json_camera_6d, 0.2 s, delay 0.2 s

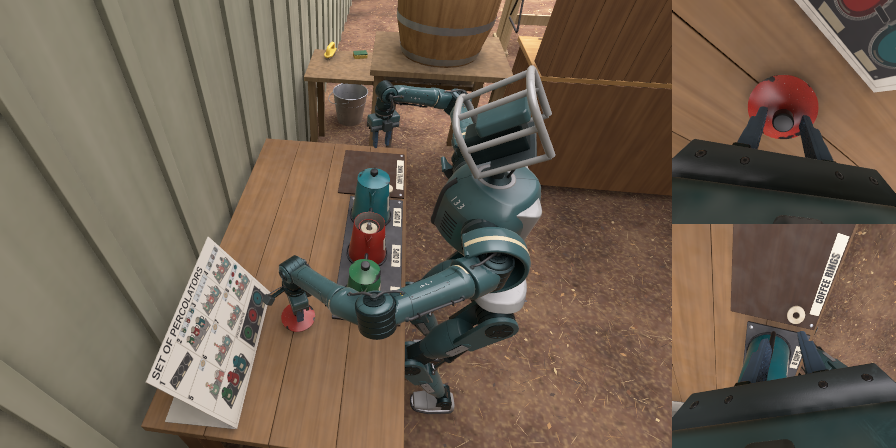R 172 -308 1520, 0 69 72, 94 -24 23, 38. L -119 267 1228, -1 69 72, -37 -67 64, 46. Base. Camera 1103, 0 -69 -72
{"right": {"position": [0.172, -0.308, 1.520], "rotation": [-0.334, -0.681, 0.652, 0.943, -0.238, 0.234], "gripper": 0.038}, "left": {"position": [-0.119, 0.267, 1.228], "rotation": [-0.930, 0.258, -0.261, -0.367, -0.673, 0.642], "gripper": 0.046}, "base": [0.000, 0.000, 0.000]}

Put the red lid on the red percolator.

{"right": {"position": [0.172, -0.308, 1.520], "rotation": [-0.333, -0.681, 0.652, 0.943, -0.238, 0.234], "gripper": 0.038}, "left": {"position": [-0.119, 0.267, 1.228], "rotation": [-0.930, 0.258, -0.261, -0.367, -0.673, 0.642], "gripper": 0.019}, "base": [0.000, 0.000, 0.000]}
